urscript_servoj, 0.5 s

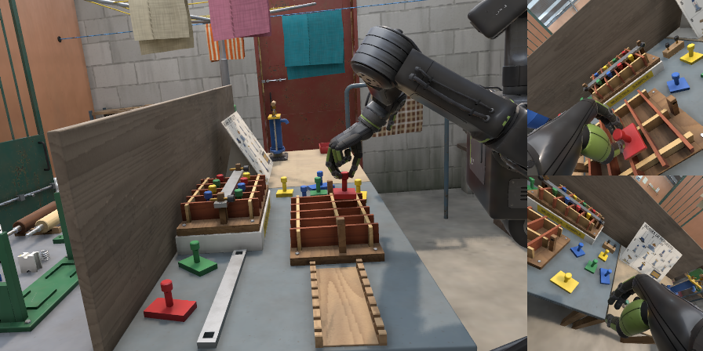R joints 98 109 -62 123 -83 85 -164, 301 -453 213, 0 0 -100, 100 0 0, 15, tips 15 32 124, 24 62 126, 6 62 126, -10 40 66, -22 39 60. L joints 125 6 -104 112 81 -82 117, 405 -57 157, 6 -4 -100, -99 -16 -6, 14, tips 15 -30 124, 24 -60 125, 7 -59 125, -10 -43 56, -22 -42 51. Torso joints 281. Base. Camera 304 1047 436, 27 -93 -24, -96 -26 -9
servoj([1.7024, 1.8960, -1.0829, 2.1407, -1.4403, 1.4852, -2.8627]) # right
rq_move(215) # right
set_thumb([0.015, 0.032, 0.124]) # right
set_index([0.024, 0.062, 0.126]) # right
set_middle([0.006, 0.062, 0.126]) # right
set_ring([-0.010, 0.040, 0.066]) # right
set_little([-0.022, 0.039, 0.060]) # right
servoj([2.1874, 0.1005, -1.8172, 1.9629, 1.4094, -1.4247, 2.0399]) # left
rq_move(217) # left
set_thumb([0.015, -0.030, 0.124]) # left
set_index([0.024, -0.060, 0.125]) # left
set_middle([0.007, -0.059, 0.125]) # left
set_ring([-0.010, -0.043, 0.056]) # left
set_little([-0.022, -0.042, 0.051]) # left
set_torso([0.281])
set_base([0.000, 0.000, 0.0000])

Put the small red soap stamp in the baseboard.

servoj([1.7032, 1.8957, -1.0826, 2.1401, -1.4392, 1.4853, -2.8631]) # right
set_ring([-0.010, 0.041, 0.066]) # right
set_little([-0.021, 0.039, 0.060]) # right
servoj([2.1795, 0.0707, -1.8194, 1.9532, 1.4184, -1.4392, 2.0862]) # left
rq_move(254) # left
set_thumb([0.016, -0.042, 0.121]) # left
set_index([0.023, -0.053, 0.123]) # left
set_middle([0.006, -0.054, 0.123]) # left
set_ring([-0.010, -0.043, 0.055]) # left
